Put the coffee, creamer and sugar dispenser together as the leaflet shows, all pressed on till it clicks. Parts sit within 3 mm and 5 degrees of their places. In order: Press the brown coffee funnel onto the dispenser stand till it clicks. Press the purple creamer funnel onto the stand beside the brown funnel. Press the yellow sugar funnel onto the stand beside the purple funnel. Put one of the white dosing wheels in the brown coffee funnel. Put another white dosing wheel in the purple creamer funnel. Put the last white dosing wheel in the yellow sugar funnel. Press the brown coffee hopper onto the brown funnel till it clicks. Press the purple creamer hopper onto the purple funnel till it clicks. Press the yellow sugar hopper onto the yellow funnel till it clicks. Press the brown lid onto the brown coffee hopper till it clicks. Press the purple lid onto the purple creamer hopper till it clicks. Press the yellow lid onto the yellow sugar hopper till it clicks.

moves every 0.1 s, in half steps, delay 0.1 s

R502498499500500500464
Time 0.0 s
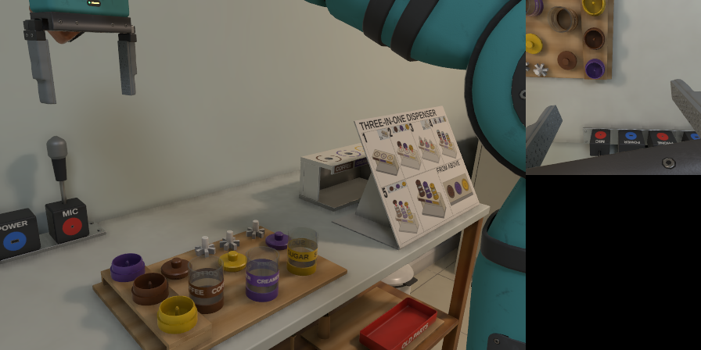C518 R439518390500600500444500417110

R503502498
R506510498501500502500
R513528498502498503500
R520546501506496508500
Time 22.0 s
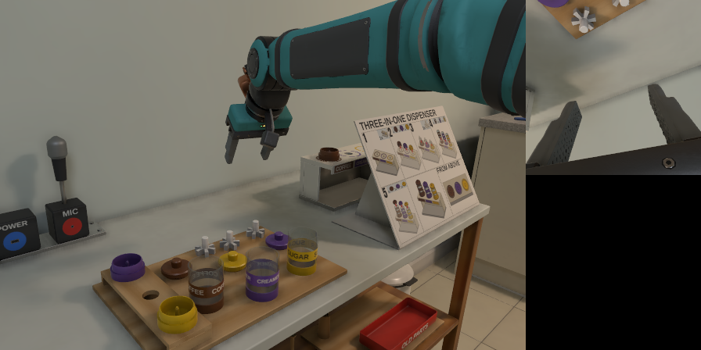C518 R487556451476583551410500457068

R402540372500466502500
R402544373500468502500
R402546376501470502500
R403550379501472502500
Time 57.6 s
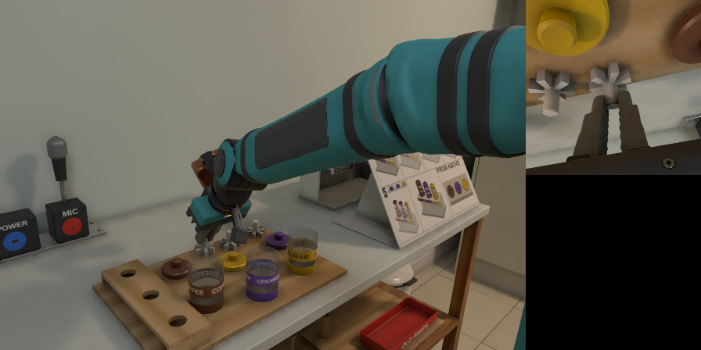C518 R467596443463582544423500436012

R534422535500516500500
R553410556502524501500
R573410576500532500500
R589412590500538500500
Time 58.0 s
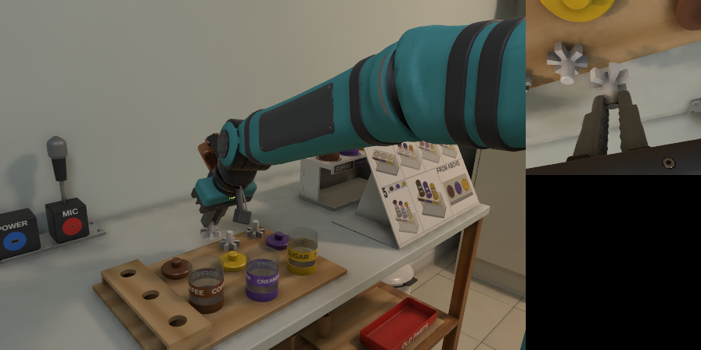C518 R471586447466582546419500441012

R599420600500544498500
R606428606502548498500
R610438610502552498500
R612444613502554498500
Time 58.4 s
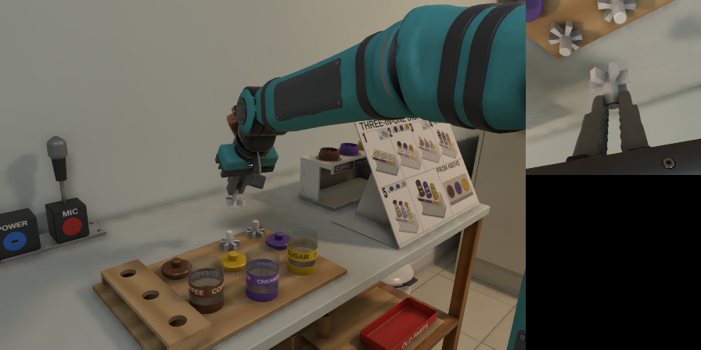C518 R484574461476582552409499459012

R615450611502554500500
R617454611502554498500
R617456610502554500500
R618460611500554498500
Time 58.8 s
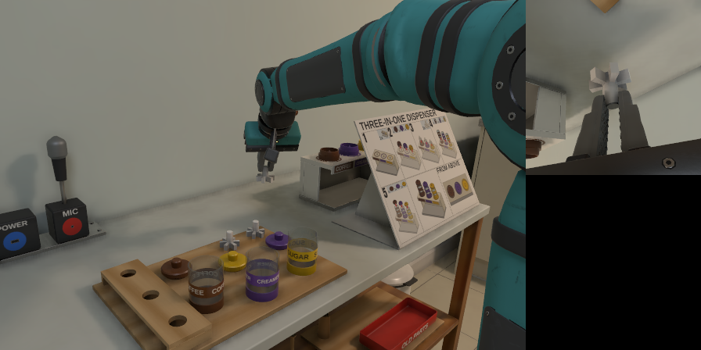C518 R501567478491582557401499485012

R619462610499554498500
R617464612499552498500
R615466612502548499500
R610470610502544499500
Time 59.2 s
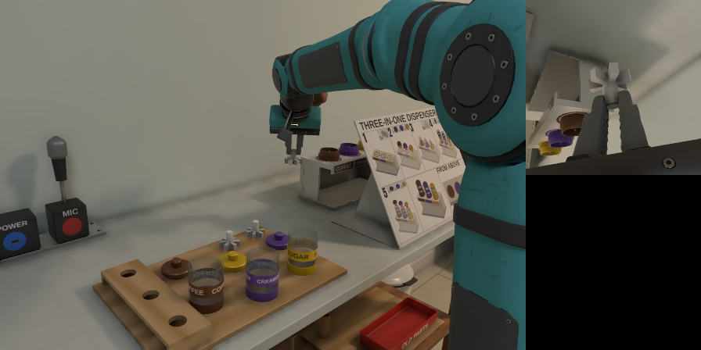C518 R519561494507582556401500513012

R599476604502538499500
R587482594502532499500
R570486580502524499500
R554490567502518499500
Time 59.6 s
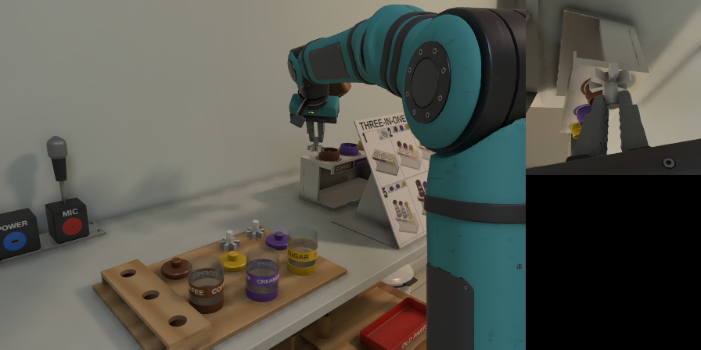C518 R534557511518582554406499533012

R539492548
R527494532501508499500
hold
hold
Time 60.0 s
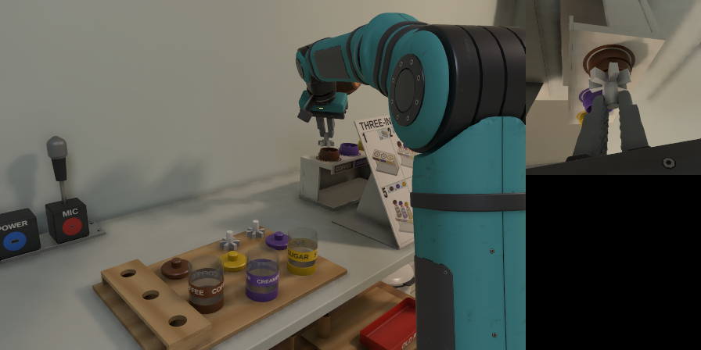C518 R541556520523582552409500541012

hold
hold
R506498509
R510500518
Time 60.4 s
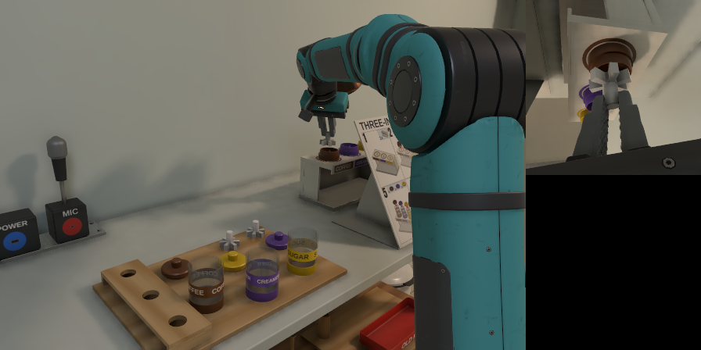C518 R542556521524582552409500542012

R514506531
R517514537
R514522528
R510526516
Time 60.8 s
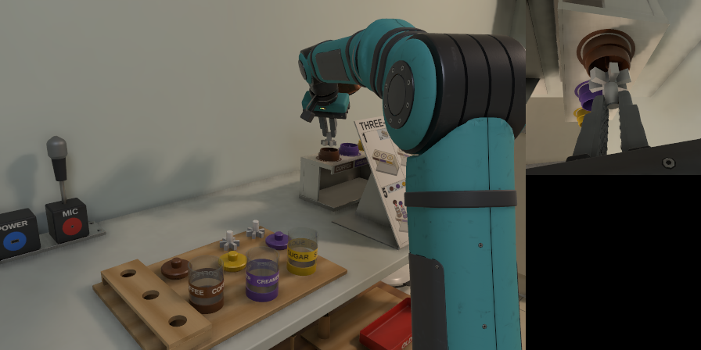C518 R544558526524582552409500541012

R504530504
R501532499
R501534499
R501532499
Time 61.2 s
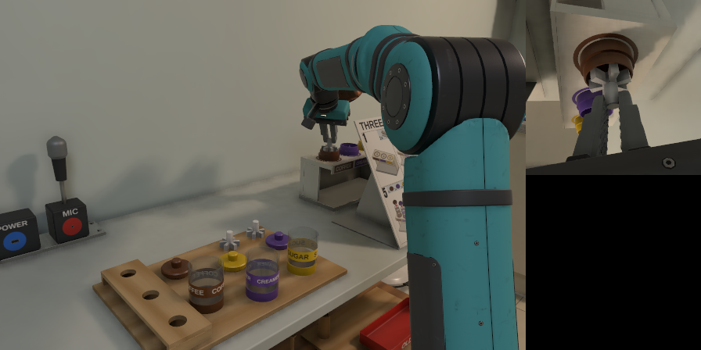C518 R544563527524582552409500542012

R501526499
R501520499
R501508499
R501500499
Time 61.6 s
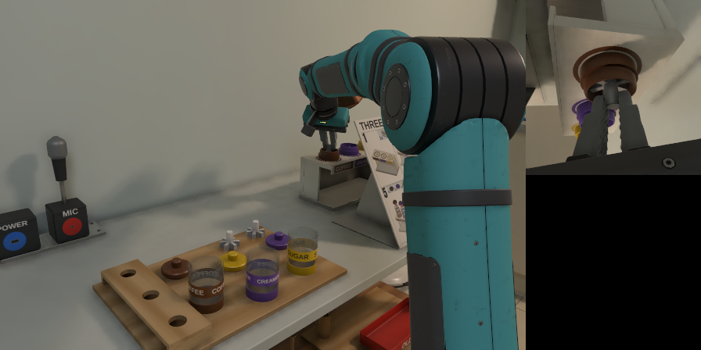C518 R545566527524581553409500541012

hold
hold
R500500497499500501511
hold
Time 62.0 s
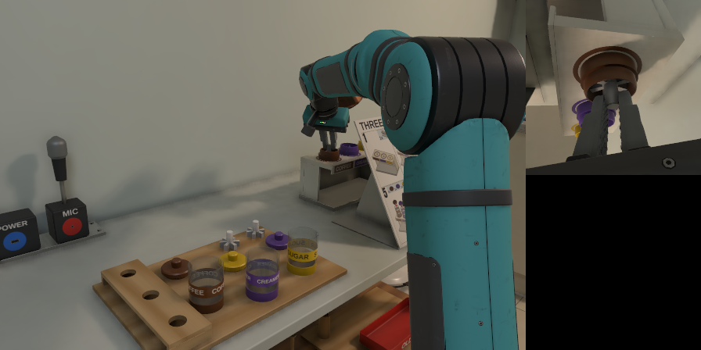C518 R545566527524582553409500541012

hold
R500494497
R500492497
R500488494
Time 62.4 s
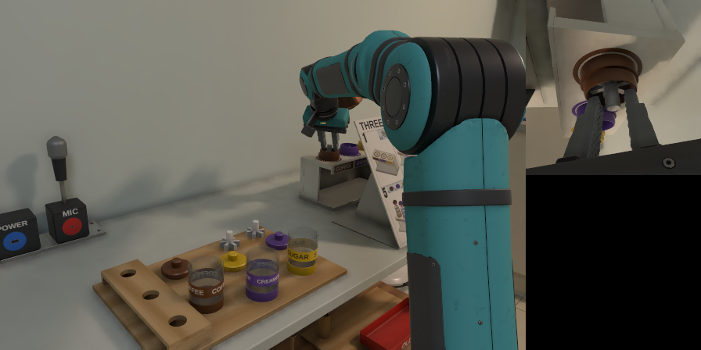C518 R545567527524582552409500541023

R496480490
R490464479500498500500
R482452464500496500500
R467448443500490500500
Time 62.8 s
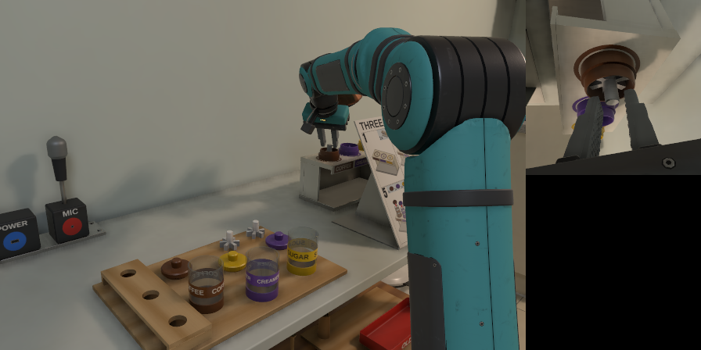C518 R544564526523582552409500541023

R451452420500486500513
R432464396500480500500
R419478381500476500500
R414494373500472500500
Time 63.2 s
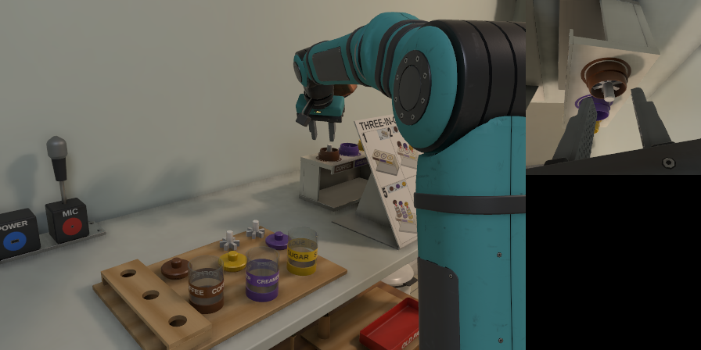C518 R536558515520582554406500534036

R413506370500468500500
R413518368500466500500
R413526368500464500500
R415534369501464502500
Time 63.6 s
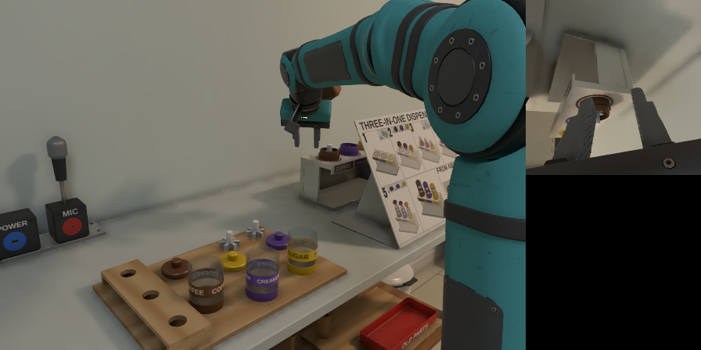C518 R523559496511582557402500519036

R414540369501462502500
R416546370501462502500
R417550371500462500500
R417552371498464501500
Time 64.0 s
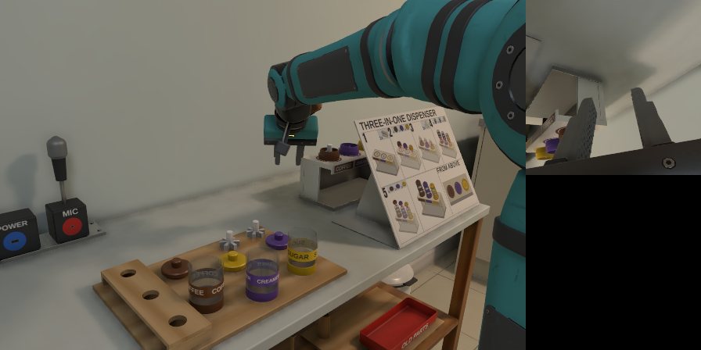C518 R510565477500581558400500500036

R418552371498464501500
R417550376499468502500
R418550382500470502500
R424548392500474502500
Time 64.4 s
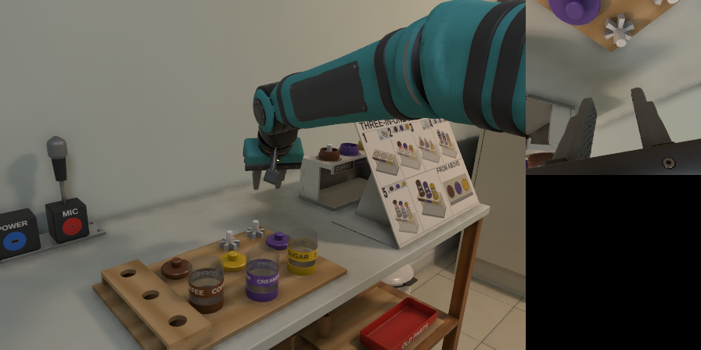C518 R498573458490581557402501482036

R431546407500478500500
R441542427498484500500
R451536444498488500500
R463528462
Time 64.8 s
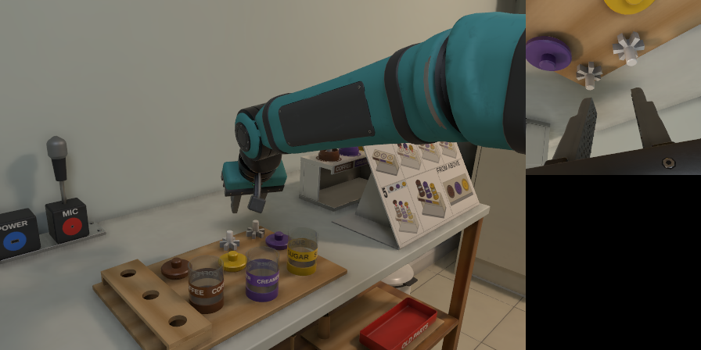C518 R488580444484581556404501471036

R475520475
R485510485500498502500
hold
hold
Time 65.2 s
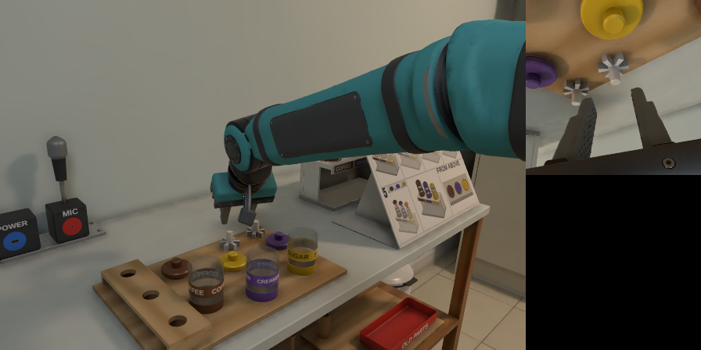C518 R483584441482581555405500469036

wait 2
R498506506
R496516514
R491536528
R487552540
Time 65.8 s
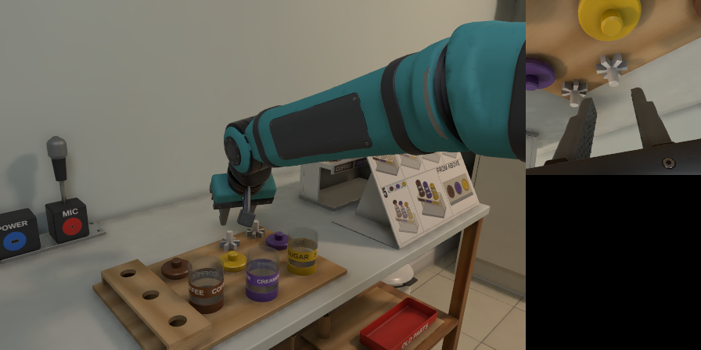C518 R483585441482581555405500469036

R485558545
R485554543
R489542532
R493528520
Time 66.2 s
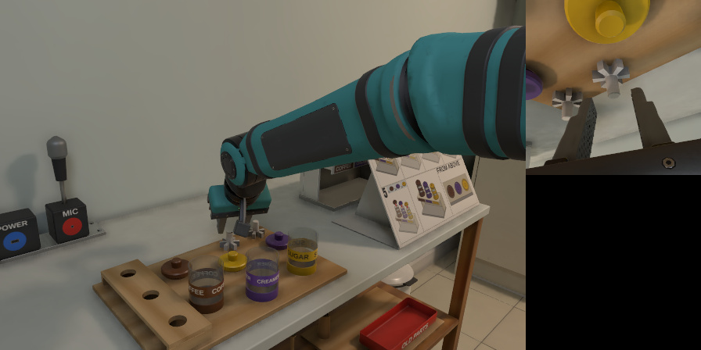C518 R481593447482581555405500469036

R496516510
hold
hold
R500498500
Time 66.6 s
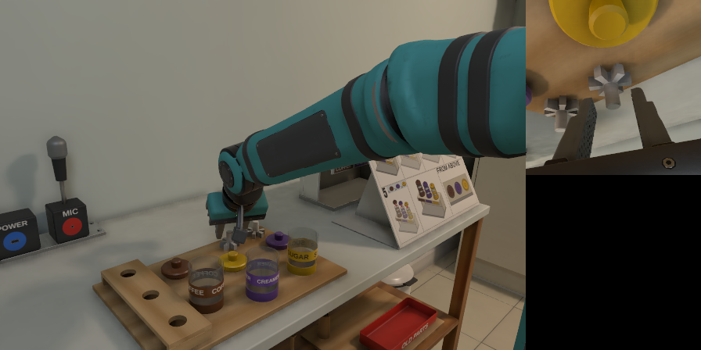C518 R480597450482581555405500469036

R500498498500500500464
hold
hold
hold
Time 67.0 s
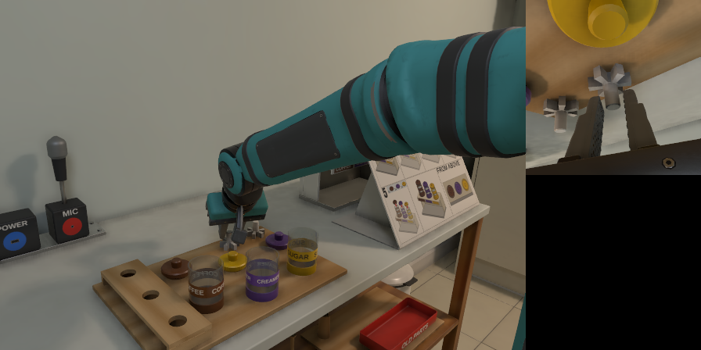C518 R480597450482581555405500469013

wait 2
R500488500
R502478500
R508458508500502500500
R517440517500504500500
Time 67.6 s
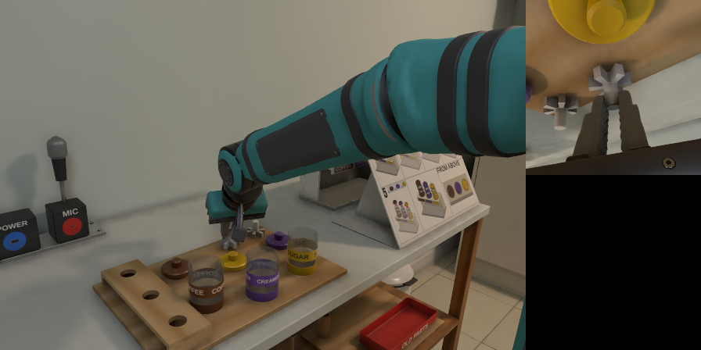C518 R480595450482581555405500469013

R535424539500506500500
R552414558500510500500
R570412579500512500500
R581412594500514500500
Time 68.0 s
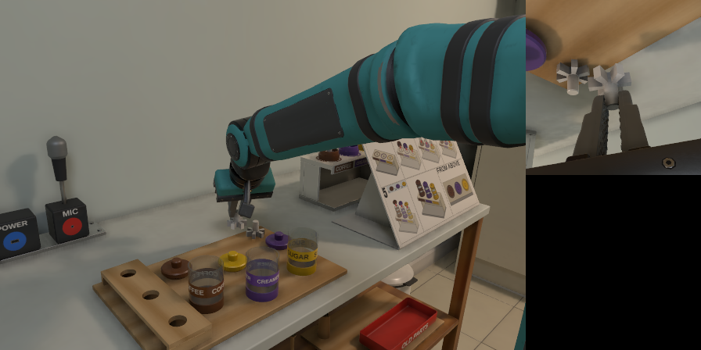C518 R485585456483582555404500472013

R589416602502516500500
R596420606502518500500
R600422606502520498500
R601424608502522498500
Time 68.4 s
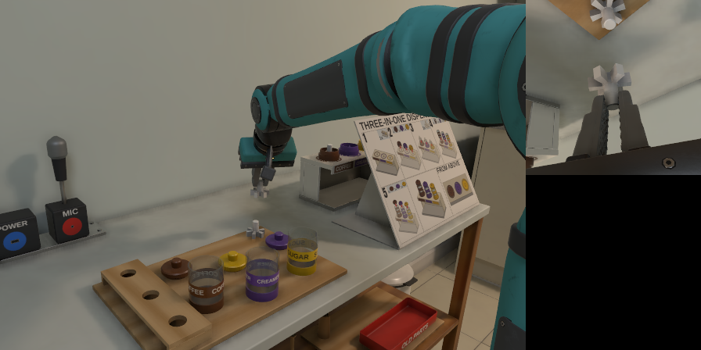C518 R498573471488582556402499480013

R602426608502522498500
R603426605502522500500
R602428605502522500500
R604430604500522500500
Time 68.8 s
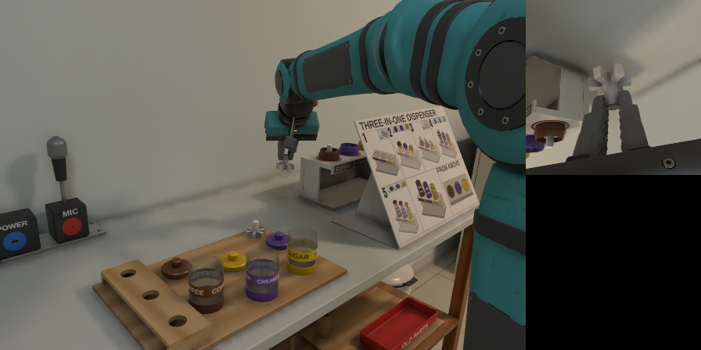C518 R513562488494582557400500490013

R604434608500522500500
R606438610502522499500
R607448612502520499500
R605456613502520499500
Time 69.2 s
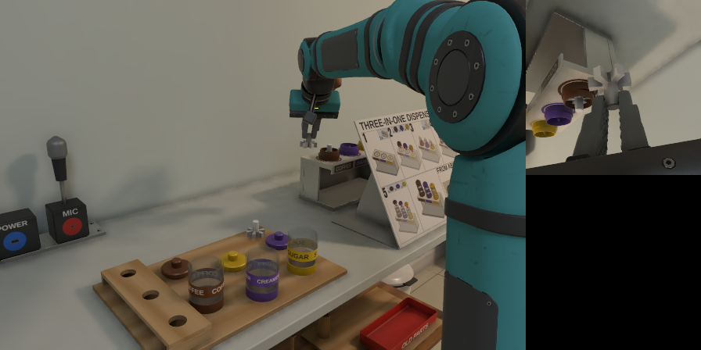C518 R528553504500582557400499502013

R603476614501518497500
R600496612501518497500
R589516605502514499500
R577532592502512499500
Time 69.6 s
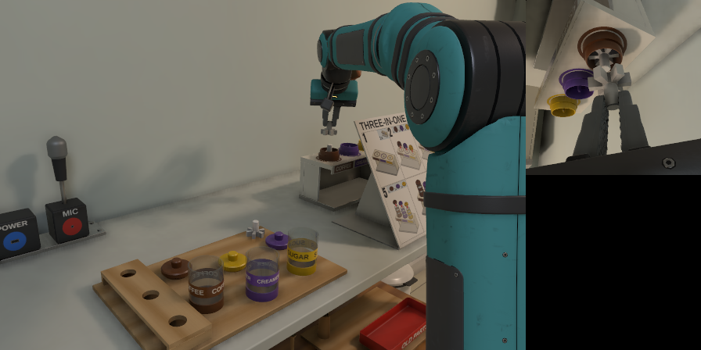C518 R543549522506582557401500511013

R560536575502510499500
R547534559
R534524541
R524514526500502500500
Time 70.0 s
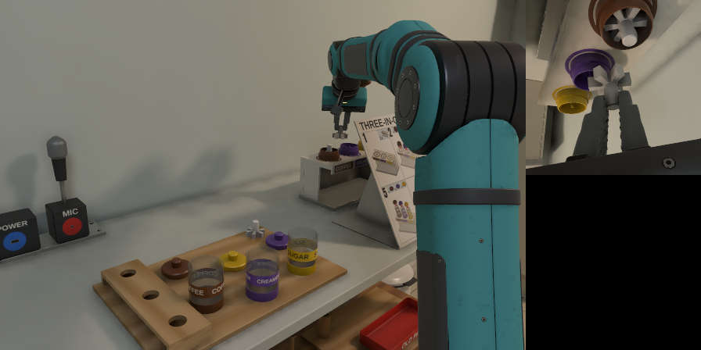C518 R553555534509582557401500516013

R515506514
hold
hold
R501496497
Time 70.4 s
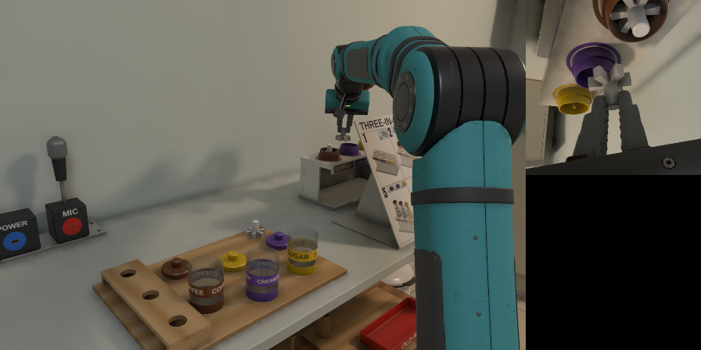C518 R555557537510582557401500517013

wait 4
R500494496
hold
hold
R509496504
R520500514
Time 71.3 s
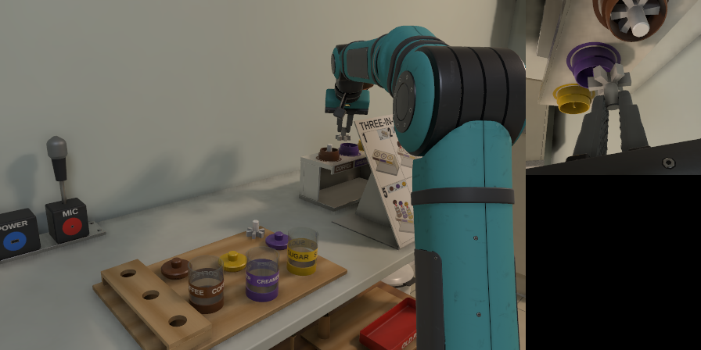C518 R555556536510582557401500517013

R531504526
R539512533
R531520526
R521528516
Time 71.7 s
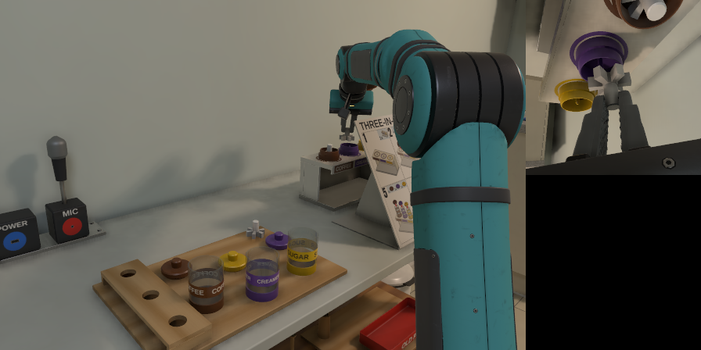C518 R559558540510582557401500516013

R510530506
R503532498
R503532498
R501532497
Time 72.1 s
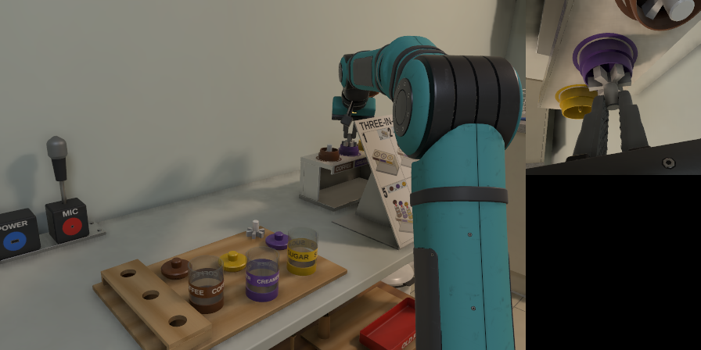C518 R561563542510582557401500517013

R502528499
R500520500
R500508500
R501498497
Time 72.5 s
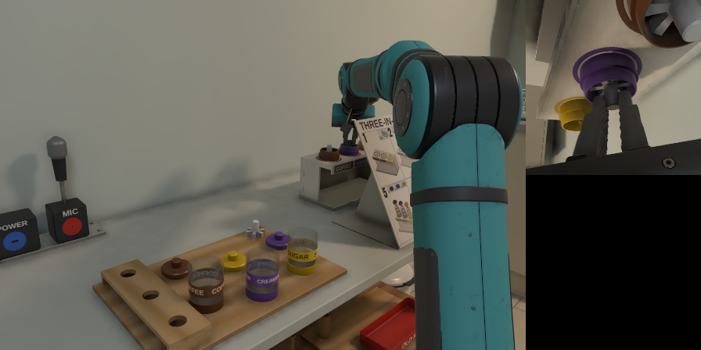C518 R561567542510581557401500517013

hold
hold
R501498497500500500511
hold
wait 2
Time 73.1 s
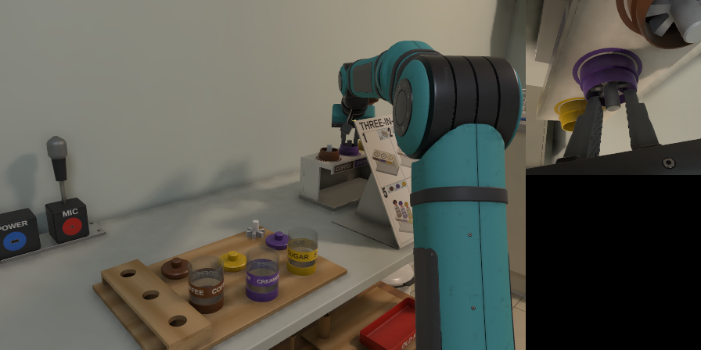C518 R561567542510582557401500517024

R500494496
R499488494
R499480489
R491466480
R482454469500498500500
R461446451500496500500
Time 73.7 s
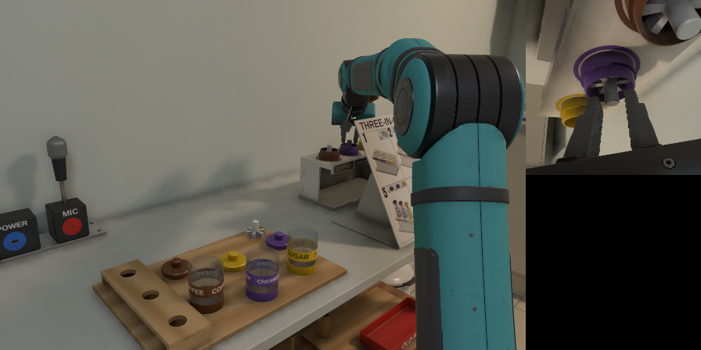C518 R560565541510582557401500517024

R439444436500492500512
R417448420500488500500
R401448411502486499500
R392454403500482500500
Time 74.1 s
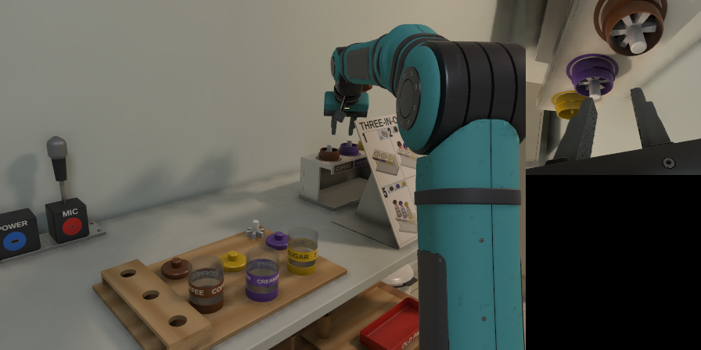C518 R551557532507582557401500513036

R388458397501482502500
R386468393501480502500
R388476388501478502500
R394492382500476500500
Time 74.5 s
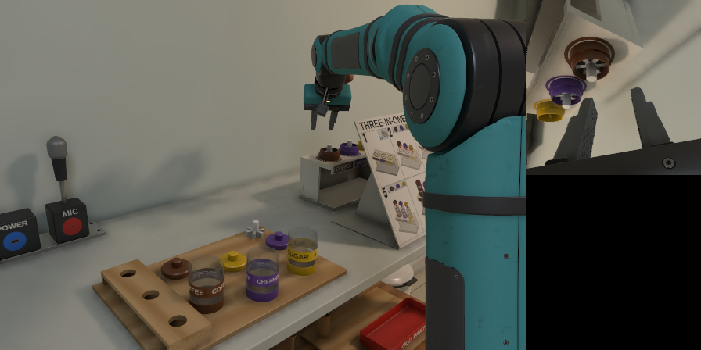C518 R535551517502581558400500503036

R401506378500476500500
R411524375500476500500
R420540370500476500500
R431554370501476502500
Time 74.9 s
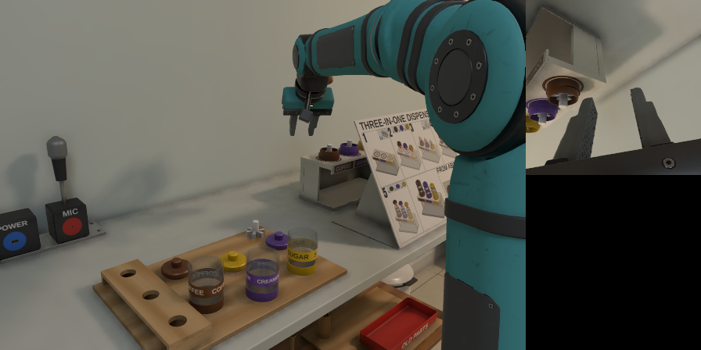C518 R520553499495581559400501491036

R439564369500476502500
R446572371500478502500
R451578373500478500500
R451582376498480500500
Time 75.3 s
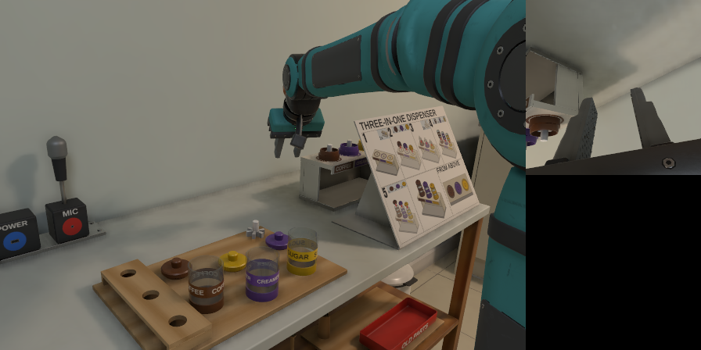C518 R510562480488581558402500479036

R456582383498482500500
R456578394498484500500
R460570409500486502500
R463560426
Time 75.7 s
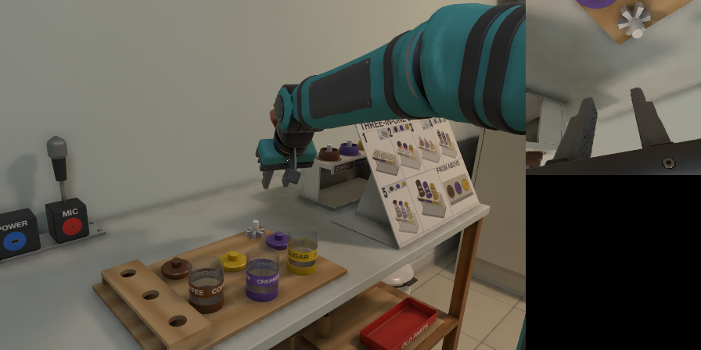C518 R503575463483581556405501470036

R467548443500492502500
R473534461
R479522475
R488512484
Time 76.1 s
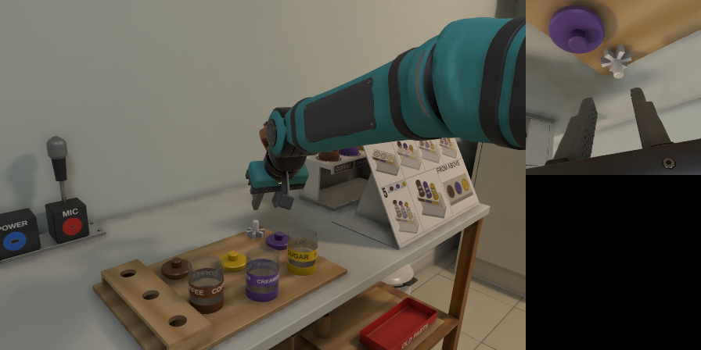C518 R498582455480580556406500466036

hold
hold
R500498498
hold
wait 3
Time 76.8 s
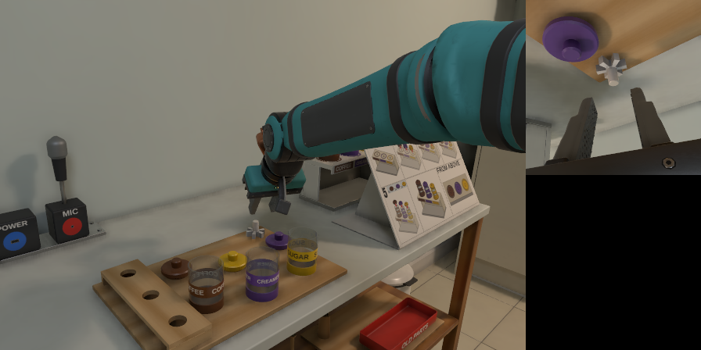C518 R497584454480581556406500466036

hold
R502498500
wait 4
R498506504
R494516512
R488536526
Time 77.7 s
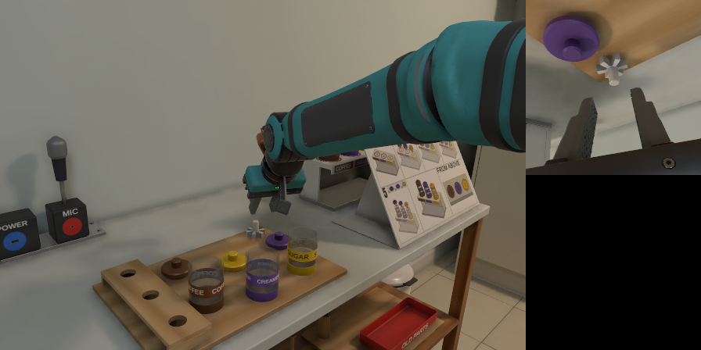C518 R497584454480581556406500466036

R484550538
R482556544
R484554542
R488540532
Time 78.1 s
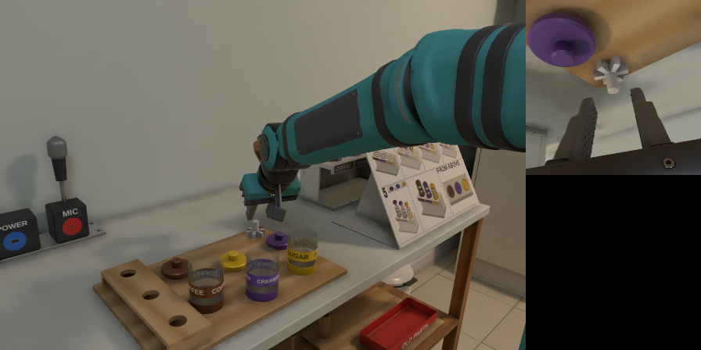C518 R495590459480581556406500466036

R492528522
R496514512
hold
hold
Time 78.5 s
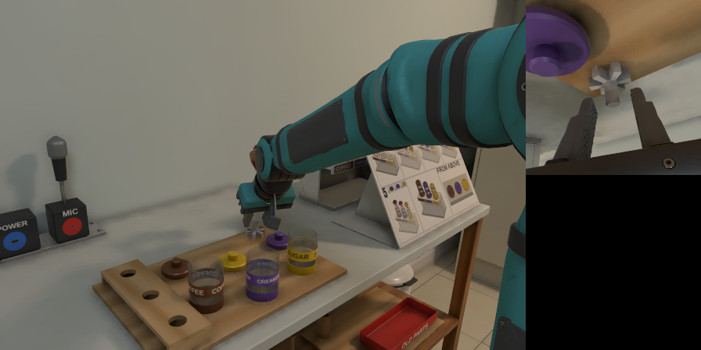C518 R494596464480581555406500466036

hold
R500498498500500500465
hold
hold
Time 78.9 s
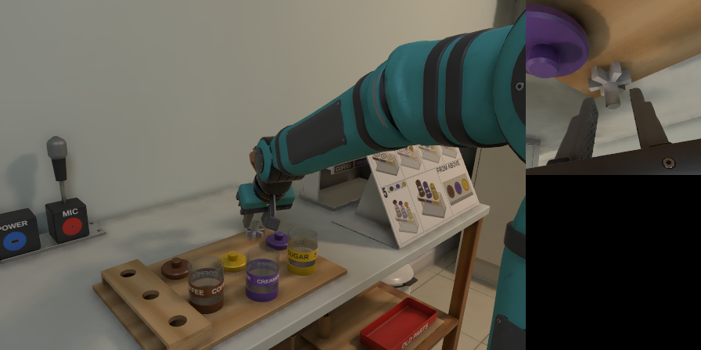C518 R494597464480581556406500466023

hold
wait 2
R500488498
R502478498
R506460506500502500500
